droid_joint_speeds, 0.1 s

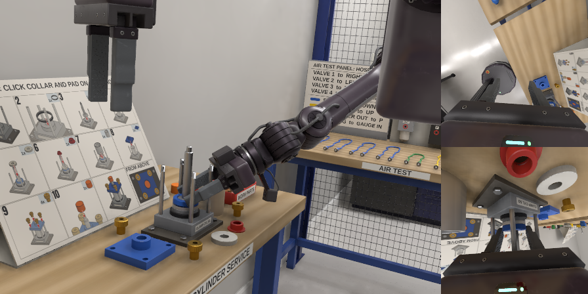R joints 43 59 -90 112 7 -14 -124, 478 -68 69, 60 62 -50, -72 70 0, 48. L joints 147 61 -132 127 -83 25 29, 378 276 292, 0 0 -100, 88 -48 0, 62. Torso joints 786. Base. Camera 27 677 358, 45 -87 -21, -88 -48 8

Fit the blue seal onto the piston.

[-0.01, -0.01, 0.00, -0.01, 0.01, 0.01, 0.00, 0.61, 0.00, 0.00, 0.00, 0.00, 0.00, 0.00, 0.00, 0.44, 0.000, 0.000, 0.000, 0.00]
